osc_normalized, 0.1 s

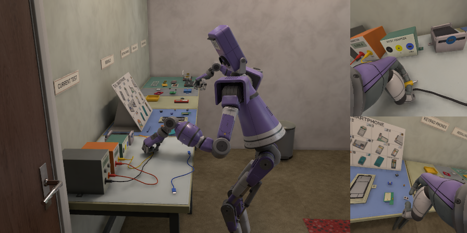R 430 -389 1101, 5 29 -95, 98 -18 0, 12, tips 17 28 107, 17 66 108, 6 43 74, -10 40 66. L 450 430 926, 20 -22 -95, -74 -67 0, 5, tips 18 -28 105, 19 -52 108, 6 -44 74, -10 -40 66. Base. Camera -331 1984 1667, 36 -89 -29, -93 -37 -2

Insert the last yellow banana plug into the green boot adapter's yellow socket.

[0.000, 0.000, 0.000, 0.000, 0.000, 0.000, 0.76, 0.000, 0.000, 0.000, 0.000, 0.000, 0.000, 0.000, 0.000, 0.000, 0.000, 0.000, 0.000, 0.000, 0.000, 0.000, 0.000, 0.000, 0.000, 1.00, 0.000, -0.020, -0.011, 0.005, 0.020, -0.013, 0.000, 0.000, -0.006, 0.000, 0.000, -0.006, 0.000, 0.000, 0.000]
